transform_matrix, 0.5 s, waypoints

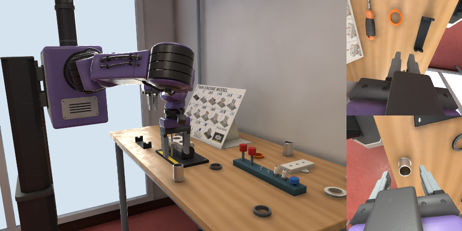R 339 -220 102, 0 0 -100, 100 -2 0, 68. L 452 260 181, 0 0 -100, -100 4 0, 18. Base. Camera -73 -1070 416, 42 89 -19, 90 -44 -4
right matrix: 0.021 1.000 -0.001 0.339 1.000 -0.021 -0.002 -0.220 -0.002 -0.001 -1.000 0.102; gripper: 0.068
left matrix: -0.037 -0.999 0.004 0.452 -0.999 0.037 0.000 0.260 -0.001 -0.004 -1.000 0.181; gripper: 0.018
base: 0.000 0.000 0.000

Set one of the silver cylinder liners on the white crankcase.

right matrix: 0.012 1.000 -0.001 0.339 1.000 -0.012 -0.002 -0.234 -0.002 -0.001 -1.000 0.054; gripper: 0.054
